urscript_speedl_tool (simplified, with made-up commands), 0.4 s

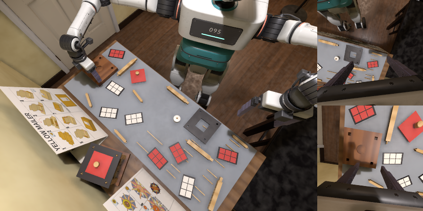R -376 808 474, 0 100 0, 75 0 -66, 83. L 372 614 168, 0 100 0, 95 0 -31, 128. Base. Camera 894, -1 94 34, 100 1 0

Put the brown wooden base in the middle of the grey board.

right: speedl(in_tool([0.080, 0.000, 0.000, 0.00, 0.00, 0.02]), a=5)
right: rq_move(90)
left: speedl(in_tool([0.000, 0.000, 0.000, 0.00, 0.00, 0.00]), a=5)
left: rq_move(0)
set_base([0.000, 0.000, 0.000])
